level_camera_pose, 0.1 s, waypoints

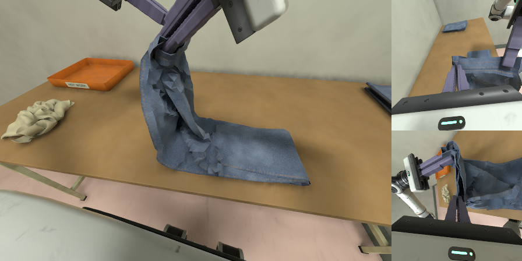R -53 67 266, -67 61 42, 52 79 -32, 5. L -48 67 406, 83 55 7, 2 9 -100, 7. Base. Head 15 48. Camera 1184, 0 74 67, 100 0 0
R487517317433561542552579468005 L488517352583555507502509400007 B500500500 E500500

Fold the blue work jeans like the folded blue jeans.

R491517317434562543551579466000 L493517352583555504498510400006 B500500517 E499500
